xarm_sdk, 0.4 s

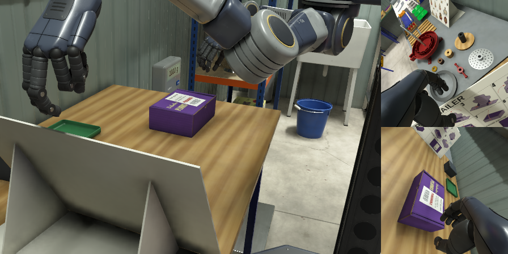R 450 -169 938, 28 6 -96, 30 94 15, 33, tips 15 23 124, 21 71 125, 4 71 126, -12 71 122, -27 73 110. L 381 708 1098, -1 -21 -98, -3 -98 21, 47, tips 15 -16 124, 24 -78 125, 6 -78 125, -10 -40 66, -21 -39 60. Base. Camera 34 1143 1280, 32 -87 -38, -93 -36 6
right.set_servo_cartesian([450.2, -168.8, 938.2, 171.2, 14.3, 160.3])
right.set_gripper_position(290)
right.move_thumb(14.9, 23.0, 124.0)
right.move_index(21.1, 70.7, 125.5)
right.move_middle(4.1, 70.9, 125.6)
right.move_ring(-12.5, 71.5, 122.0)
right.move_little(-27.2, 73.3, 109.6)
left.set_servo_cartesian([381.0, 708.2, 1097.9, 167.7, 0.2, -2.0])
left.set_gripper_position(417)
left.move_thumb(15.2, -16.0, 124.1)
left.move_index(23.6, -78.2, 125.5)
left.move_middle(6.4, -78.0, 125.2)
left.move_ring(-9.8, -40.3, 66.0)
left.move_little(-21.3, -39.1, 59.6)
base.move(0.0, 0.0, 0.0)

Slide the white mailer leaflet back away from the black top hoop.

right.set_servo_cartesian([442.3, -209.8, 948.2, 172.7, 17.3, 159.4])
right.set_gripper_position(377)
right.move_thumb(14.7, 18.6, 124.8)
right.move_index(20.8, 74.2, 125.7)
right.move_middle(3.9, 74.5, 125.6)
right.move_ring(-12.5, 75.3, 122.0)
right.move_little(-27.1, 77.4, 109.7)
left.set_servo_cartesian([381.3, 708.3, 1097.7, 167.7, 0.2, -2.0])
left.move_thumb(15.4, -15.2, 124.3)
left.move_ring(-10.6, -40.4, 66.0)
left.move_little(-20.7, -39.1, 59.2)
base.move(-0.1, 0.0, 0.0)
